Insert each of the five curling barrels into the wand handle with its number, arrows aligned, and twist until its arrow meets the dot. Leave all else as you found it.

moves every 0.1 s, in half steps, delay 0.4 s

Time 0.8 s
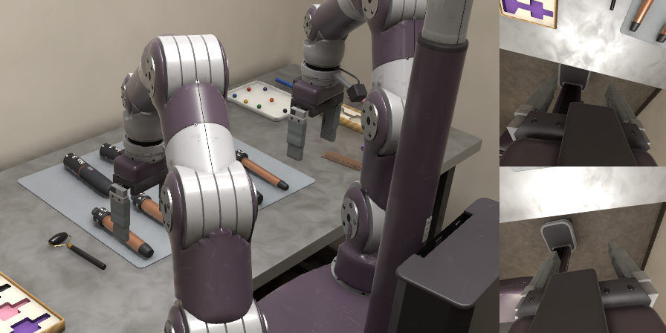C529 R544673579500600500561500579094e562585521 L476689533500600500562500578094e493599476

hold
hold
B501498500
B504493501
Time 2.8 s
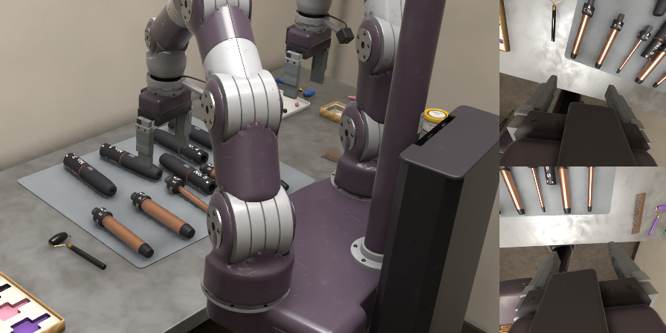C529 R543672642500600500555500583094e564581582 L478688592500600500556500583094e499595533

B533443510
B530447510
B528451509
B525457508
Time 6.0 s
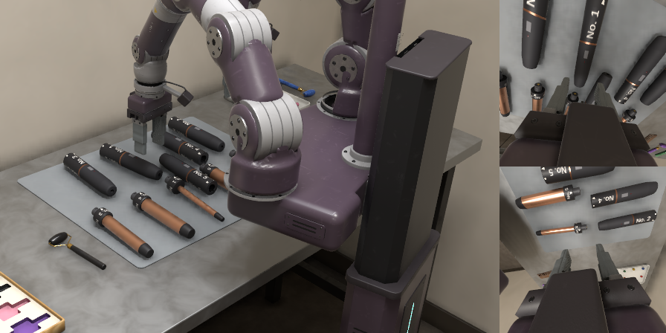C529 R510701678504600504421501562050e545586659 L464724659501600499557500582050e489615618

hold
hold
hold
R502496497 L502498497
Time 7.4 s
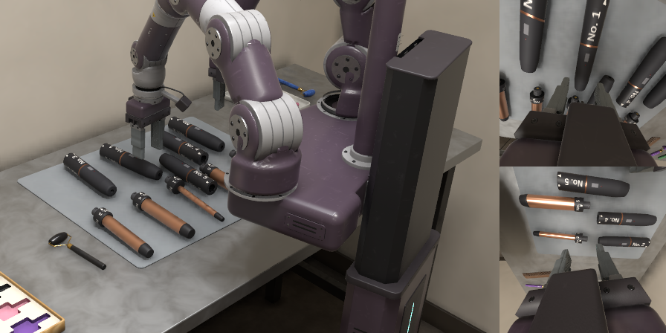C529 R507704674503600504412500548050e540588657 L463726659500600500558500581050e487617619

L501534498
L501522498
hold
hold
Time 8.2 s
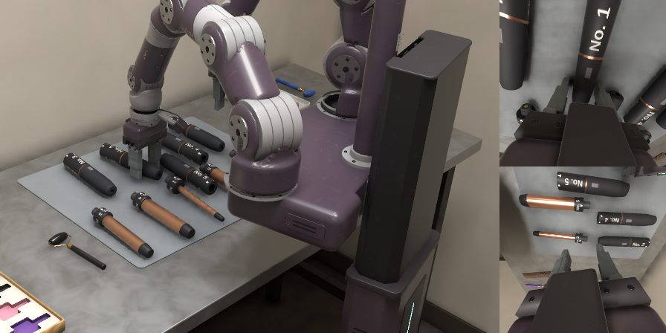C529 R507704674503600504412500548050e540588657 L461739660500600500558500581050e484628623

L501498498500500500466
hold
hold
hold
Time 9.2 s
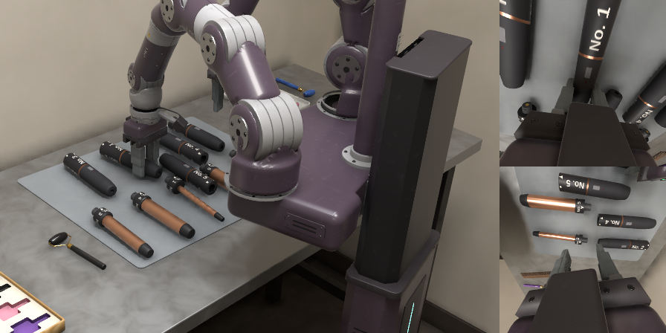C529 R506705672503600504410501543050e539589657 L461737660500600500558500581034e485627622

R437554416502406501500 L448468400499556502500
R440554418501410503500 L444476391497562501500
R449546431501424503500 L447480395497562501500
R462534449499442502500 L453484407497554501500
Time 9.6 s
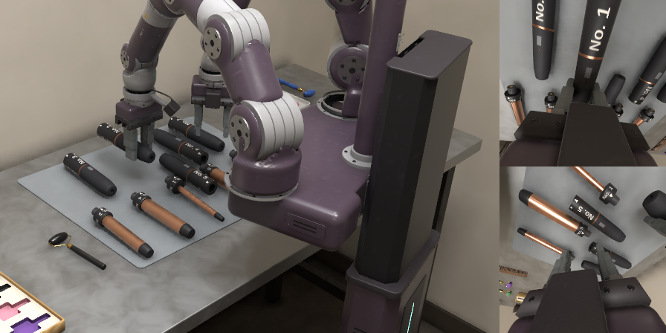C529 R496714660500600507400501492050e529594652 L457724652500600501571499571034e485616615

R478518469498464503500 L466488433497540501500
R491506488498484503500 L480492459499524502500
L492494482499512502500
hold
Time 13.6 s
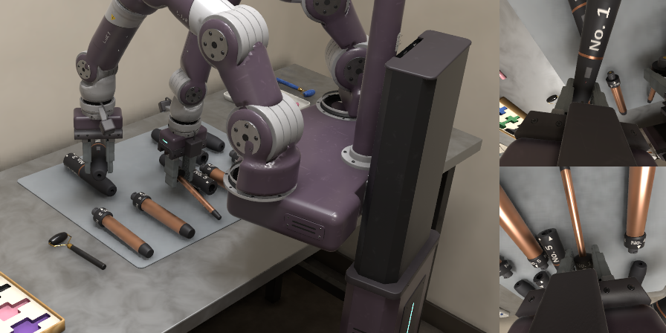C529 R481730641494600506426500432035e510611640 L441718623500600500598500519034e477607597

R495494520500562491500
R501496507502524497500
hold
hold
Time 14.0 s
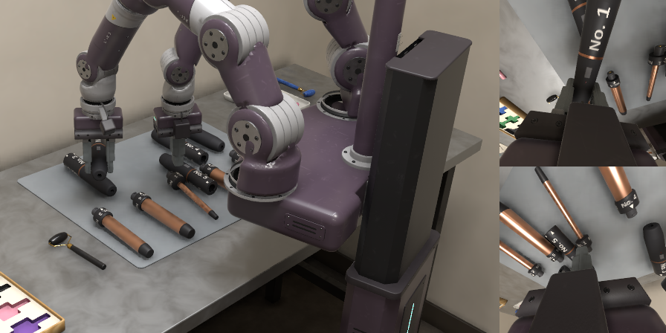C529 R480723646504600508403506476000e513606642 L441718623500600500598500519034e477607597

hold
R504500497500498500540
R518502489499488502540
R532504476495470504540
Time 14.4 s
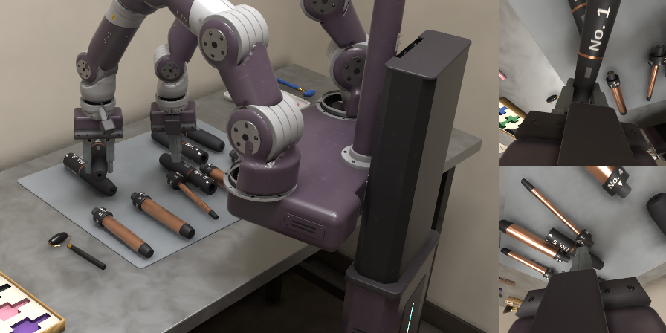C529 R479723648508599508400508495000e512607644 L441718623500600500598500519034e477607597

R531512469490436506525
R520518468484410507500
R506514481487426507500
R497508494492458502500
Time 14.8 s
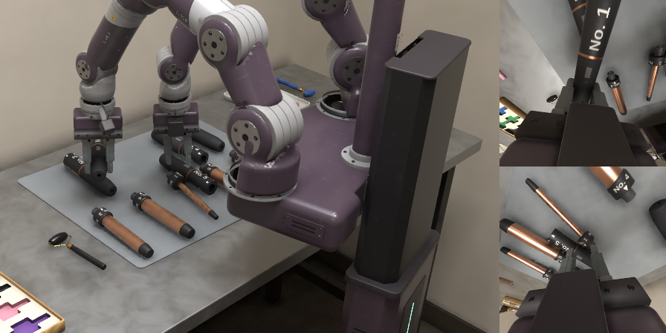C529 R482723646507599508401508489040e512607644 L441718623500600500598500519034e477607597

R496502500496484500500
R500500500
hold
hold
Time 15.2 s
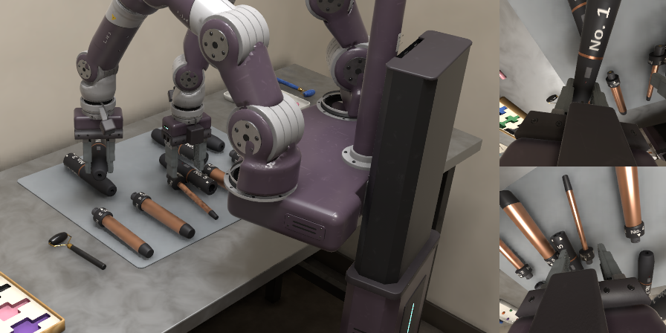C529 R485726641500600501419501441056e513606642 L441718623500600500598500519034e477607597

R503498499500500500469
R502500497
R502504497
R503510499
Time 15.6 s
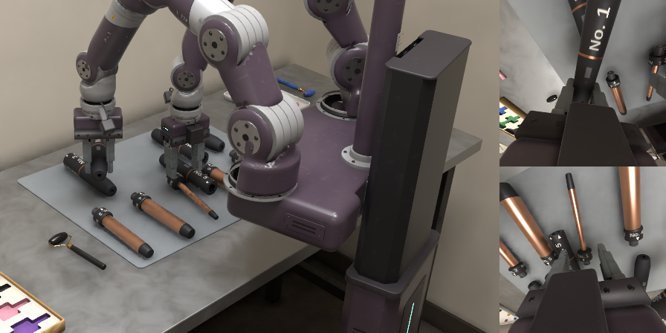C529 R484727641500600500422500438056e513607643 L441718623500600500598500519034e477607597

R503520499
R503526499
R503530499
R502530501
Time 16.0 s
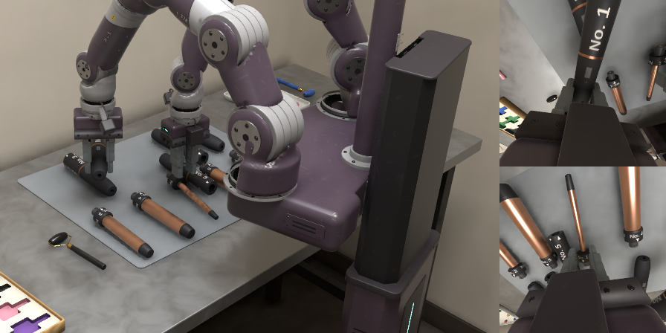C529 R484728641500600500422500438025e513607642 L441718623500600500598500519034e477607597

R502528501
R503528499
R503522499
R503514499
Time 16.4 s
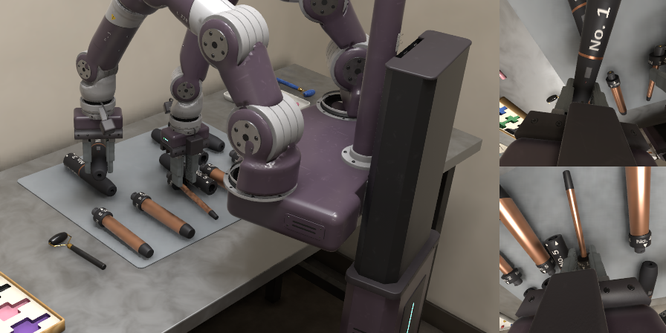C529 R484734641501600500422501438025e510611642 L441718623500600500598500519034e477607597

hold
hold
hold
R502498501500500500475
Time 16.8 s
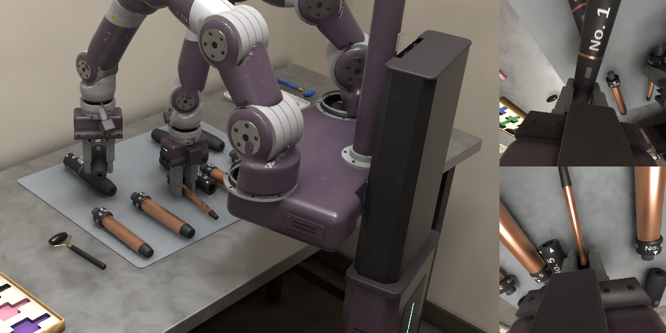C529 R484739641501600500422500438025e506616642 L441718623500600500598500519034e477607597

hold
hold
hold
hold
hold
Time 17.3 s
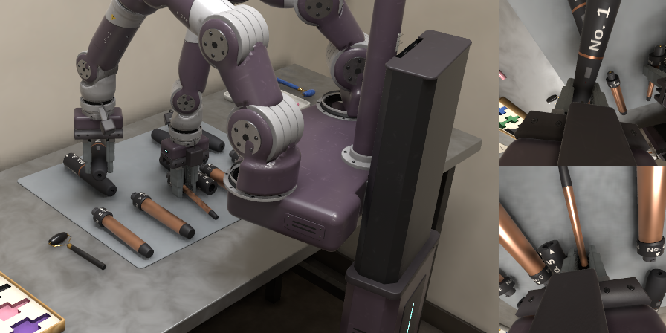C529 R484740641501600500422500438013e506617642 L441718623500600500598500519034e477607597

R499494497
R497492496
R491492491
R486496488
R488502489
R494506494
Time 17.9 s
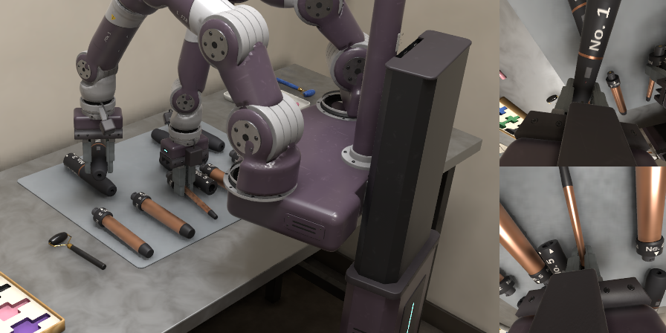C529 R484739640501600500422500438012e506617642 L441718623500600500598500519034e477607597

R499504497
hold
hold
R503498499499500502530
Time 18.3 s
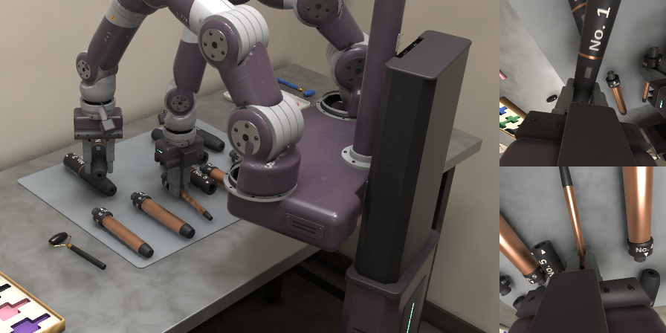C529 R481739638501600500422501438012e506617641 L441718623500600500598500519034e477607597

hold
hold
hold
hold
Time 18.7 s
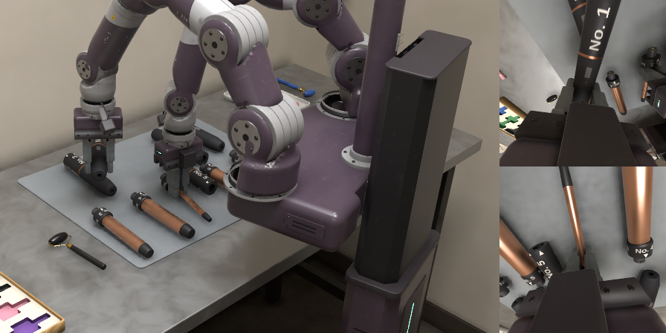C529 R481740638500600500422500438012e505618640 L441718623500600500598500519034e477607597

hold
R502488501
R502470501
R496454507505500503500
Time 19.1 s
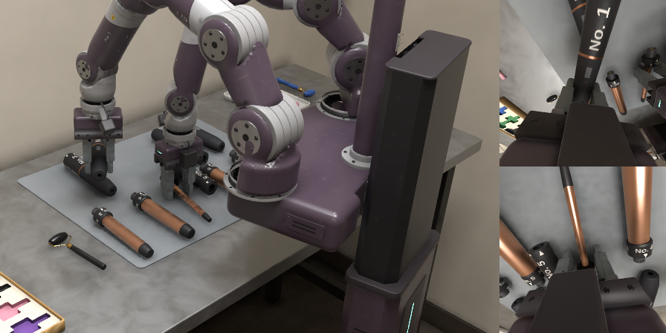C529 R481739638500600499422500438042e505617640 L441718623500600500598500519034e477607597

R488444518510500506500
R484450521511500509500
R489470515508500507500
R495488509
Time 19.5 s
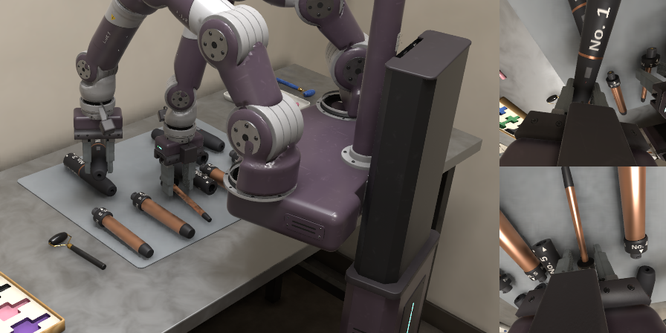C529 R481736638500600500422500438042e507615641 L441718623500600500598500519034e477607597

R498496503502500501500
hold
R503498499
hold
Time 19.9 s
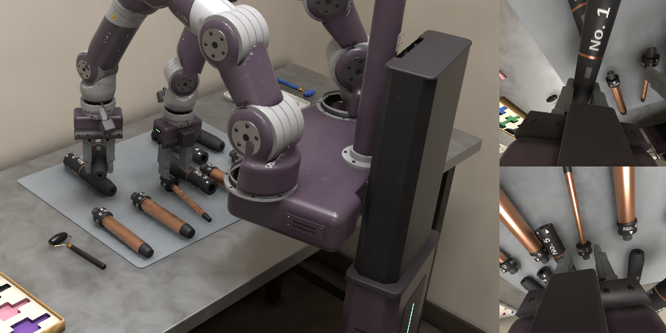C529 R478727642495600506422500438042e512608641 L442718623500600500598500519034e477607597

R504498497499500502500
R505500498497500505500
R506506497493498508500
R507516495491498511500
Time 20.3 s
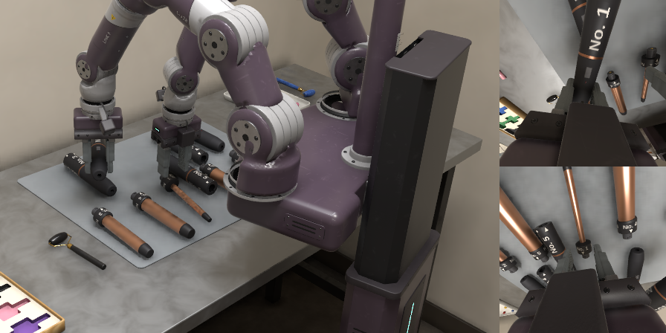C529 R478727642495600507422500438042e512608641 L441718623500600500598500519034e477607597

R505528496492500509500
R503540499
R498544499
R497540498
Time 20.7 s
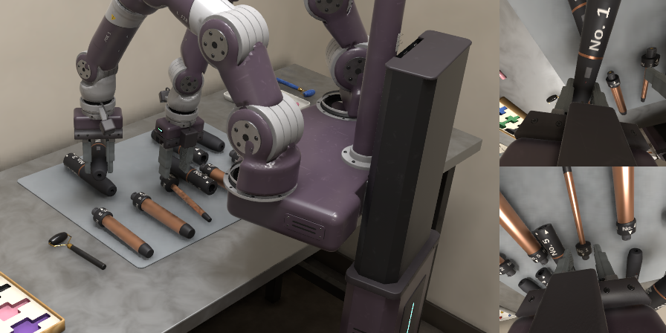C529 R478728642491600504422496437042e512608641 L441718623500600500598500519034e477607597

R498528499
R500514500
hold
hold
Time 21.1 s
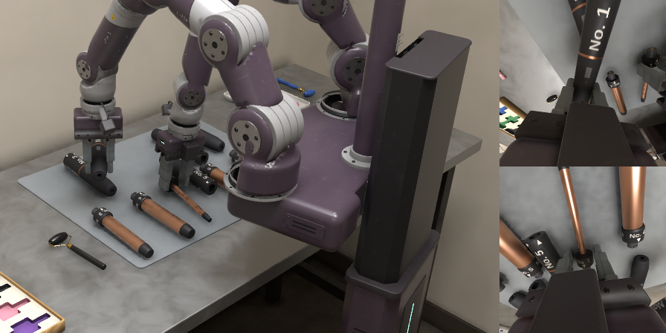C529 R478737641488599501423491437042e509614642 L441718623500600500598500519034e477607597

hold
R502502501500500500460
R502502501499500502460
R498502499499500502466
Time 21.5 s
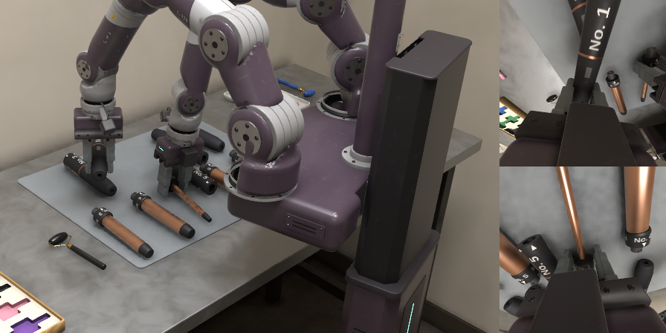C529 R478739641488599501423491437042e507617642 L442718623500600500598500519034e477607597

hold
hold
hold
hold
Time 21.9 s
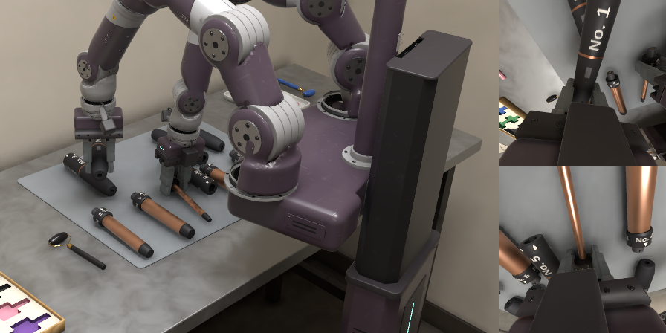C529 R478740641488599501423491437034e507617642 L442718623500600500598500519034e477607597

R499486497
R500468500
R503442504502506501500
R505428512501516498500
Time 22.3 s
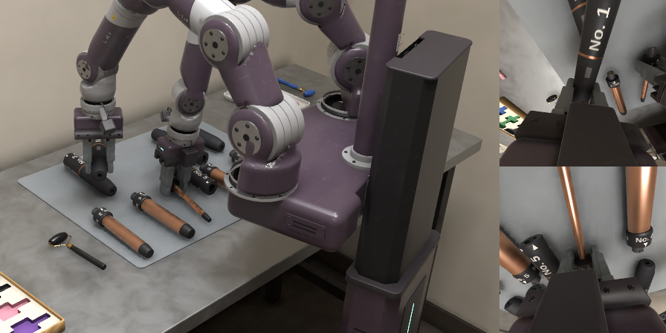C529 R478740641488599501423491437034e507617642 L442718623500600500598500519034e477607597

R505438528503538495500
R507460545503560490500
R506478563503578486500
R508488571503590483500
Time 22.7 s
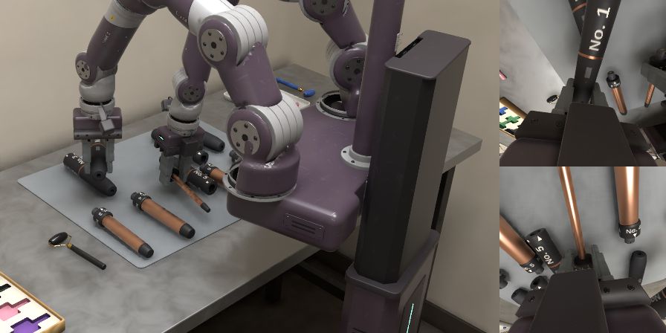C529 R478731642487599502421491440034e510612642 L441718623500600500598500519034e477607597

R512492573500594484500
R512490573499596486500
R512490573496596486500
R510490572493594484500 L504496500
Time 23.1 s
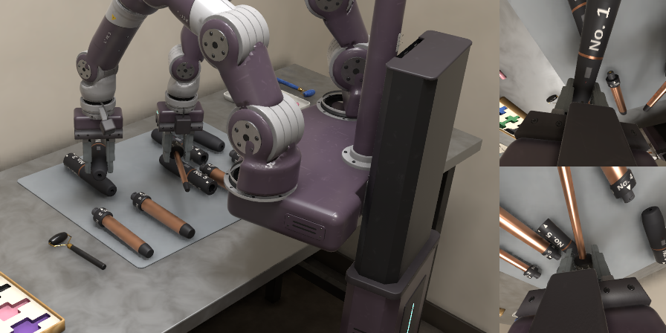C529 R479724652497600506402498482034e514606647 L441718623500600500598500519034e477607597

R509490569491592488500 L515496506501500498500
R508492564489592491500 L532496516500500496500
R501490551488592493500 L562494528502500492500
R493490537487590495500 L588492540502500488500
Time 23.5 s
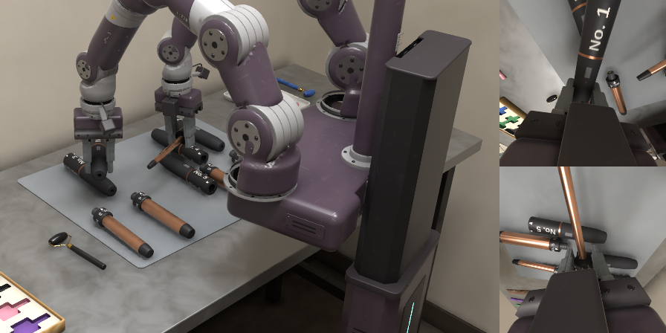C529 R481722668511599500413509549034e513607657 L441718623500600500598500519034e477607597

R482490524487590499500 L603490549504500484500
R476492514486590501500 L609490552505500482500
R473490508486590504500 L596492545504500484500
R469490506487590507500 L576494536502500488500
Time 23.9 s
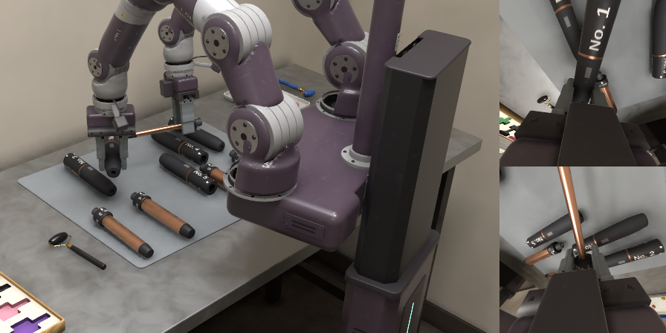C529 R481720680511598483464520591034e514610671 L451717628504600501598496519034e480606598

R468490507488592509500 L547494522502500492500
R467490509489594512500 L525496509503500495500
R469490510490592513500
R470488508494590515500
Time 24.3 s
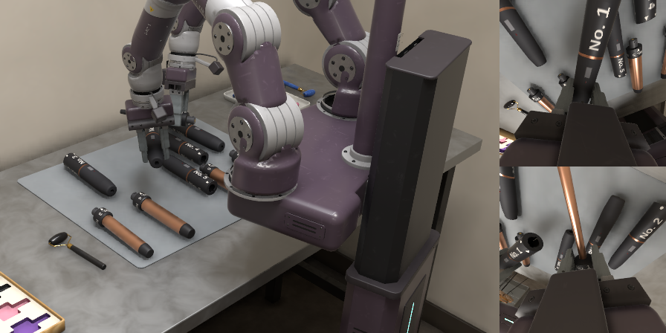C529 R476719683494595470527530591034e516611677 L471716638514599502597486519034e488603604

R476490502498578512500
R485492494499564511500
R494494483501540507500
R502496476501520503500
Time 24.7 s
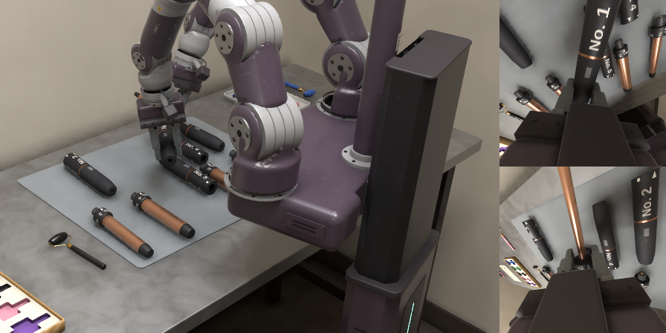C529 R468717686467591476575541551034e520609678 L476716640517598503597482518034e491603605

R505496480
R503498490
hold
hold
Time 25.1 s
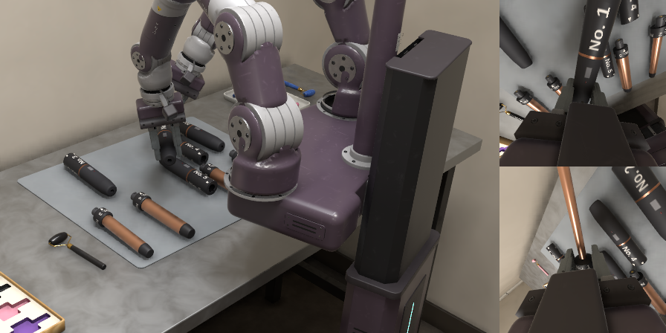C529 R465716684454588491586547517034e524607672 L476716640517598503597482518034e491603605

hold
hold
hold
R500496496
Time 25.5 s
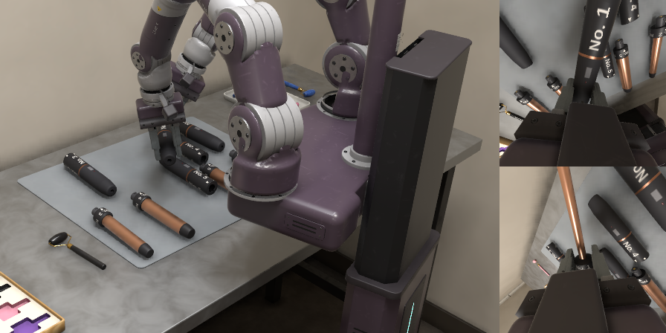C529 R465716683454588491587547516034e524606670 L476716640517598503597482518034e491603605

hold
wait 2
R500500491501500503500
R502500485500500504500
R503498483500500504500
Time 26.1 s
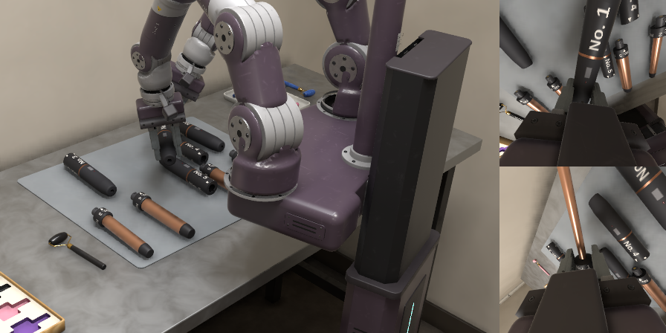C529 R465716682454588491587547516034e524606670 L476716640517598503597482518034e491603605

R503496486
R503498486
R502498488
R502498492
